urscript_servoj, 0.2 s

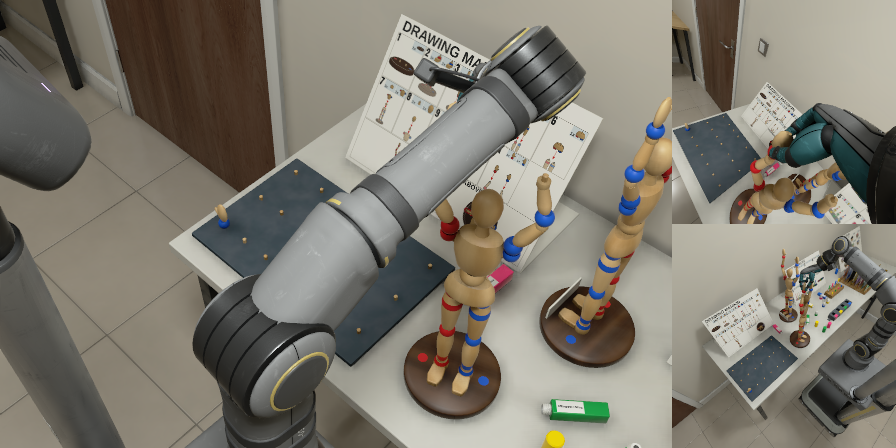R joints 11 -8 8 84 34 77 -19, 418 105 1311, -15 34 -93, 92 40 0, 0, tips 13 31 104, 13 48 105, 5 37 55. Torso joints 591. Base. Camera -123 -263 1885, 46 47 -76, 71 -70 -1
servoj([0.1962, -0.1343, 0.1365, 1.4713, 0.5971, 1.3451, -0.3330])
rq_move(255)
set_thumb([0.013, 0.031, 0.104])
set_index([0.013, 0.048, 0.105])
set_middle([0.005, 0.037, 0.055])
set_torso([0.591])
set_base([0.000, 0.000, 0.0000])

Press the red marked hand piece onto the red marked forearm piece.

servoj([0.1932, -0.1416, 0.1406, 1.4769, 0.5965, 1.3433, -0.3269])
set_thumb([0.014, 0.039, 0.102])
set_index([0.014, 0.041, 0.102])
set_base([0.002, -0.002, 0.0000])
